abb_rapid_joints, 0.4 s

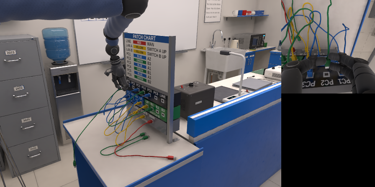R joints 93 22 -108 98 -63 -13 78, 816 15 1049, 25 10 -96, 4 99 12, 6, tips 0 -17 159, 15 9 161, -15 15 160. Torso joints 907. Base. Camera 182 -1051 1464, 55 76 -34, 80 -59 -2
MoveAbsJ [92.8,21.7,-108.0,98.3,-63.4,-13.0,78.4], vmax, fine, tool0;
g_MoveTo 6.0;
Set_thumb [0.0,-16.5,159.4];
Set_index [15.2,9.4,160.8];
Set_middle [-15.2,14.5,160.3];
Set_torso [906.6];
Set_base [0.0,0.0,0.0];

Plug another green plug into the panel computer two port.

MoveAbsJ [92.1,21.3,-108.1,95.8,-62.4,-12.9,76.1], vmax, fine, tool0;
g_MoveTo 0.0;
Set_thumb [0.0,2.7,146.5];
Set_index [15.2,-7.0,150.7];
Set_middle [-15.2,-1.3,151.8];
